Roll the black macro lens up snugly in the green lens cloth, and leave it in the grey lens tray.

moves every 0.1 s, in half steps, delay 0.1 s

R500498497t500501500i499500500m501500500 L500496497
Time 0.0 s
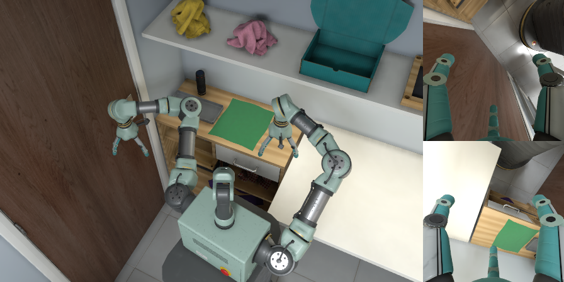C552 R555826495500600500418500557142t500418647i571541647m429541647e594779438 L399845516500600499582500443142t500582647i571459647m429459647e466801525

R501502501503492503500t500509500i492496500m508496500 L505488486
R506510508509482508500t500512500i490494500m510494500 L512476470500502500500
R510520518517466514500t500511500i491494500m509494500 L521460449500504503500
R515528525525454521500t500508499i491495499m509495499 L529446431500508503500
R516534532529446525500t500506500i491495500m508495500 L536436416499510501500
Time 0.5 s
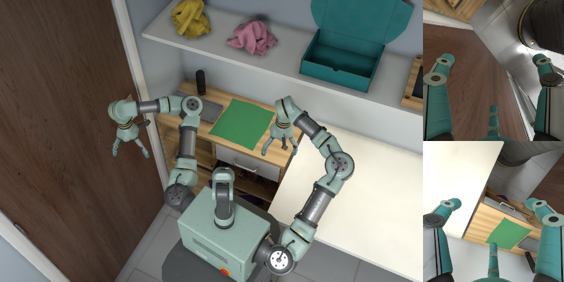C552 R556829499492599508409490541119t500432647i559534647m441534647e600784437 L402839509499600499581501441142t500582647i571459647m429459647e469795523

R518536536532442525500t500505500i497498500m503498500 L543432406500512500500
R517536538535440525500t500505500i497498500m503498500 L544432398500512500500
R517534538539442523500t500503501i489493500m512493500 L545434394500514500500
R519532538546446521500t500499500i498499500m502499500 L544434393500516500500e539412435
R524530539550450520500t500501500i496498500m504498500 L545436391500518500500e542412424
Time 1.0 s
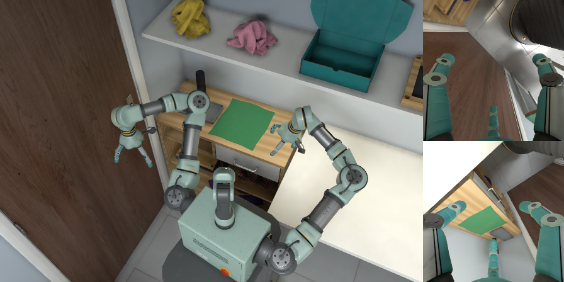C552 R559837508467591525406468491099t500438647i548528647m452528647e613802434 L411824487498600500574501433142t500582647i571459647m429459647e476775511

R529528539554454518500i504503500m496503500 L544438390503520500500
R534526537560458515500 L541440390504522501500
R542522537564464511500 L535446396503524503500
R549520536568472507500 L529454403503524503500
R560520535571480501500 L522464419503520503500
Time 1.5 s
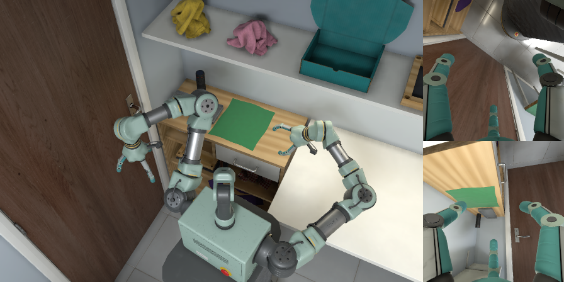C552 R567843518446569549419474448104t500439647i552530647m448530647e622824427 L420812463497600504561505421142t500582647i571459647m429459647e483757491

R570520534572488497500 L517474436504516501500
R584522528573496490500 L510484457501510501500
R597524523572504485500
R611528514569514477500
R620530507564522470500
